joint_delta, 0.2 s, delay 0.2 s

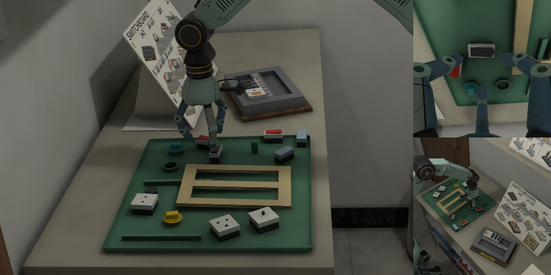R joints 8 33 90 2 49 -64, 527 -78 67, 0 1 -100, 59 81 0, 65, tips 0 -41 146, 35 20 146, -35 20 146. Torso joints 267. Base. Camera 293 1327 770, 15 -88 -45, -99 -12 -9

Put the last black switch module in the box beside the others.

R500512503501485504499t500500500i500500500m500500500 B500500500
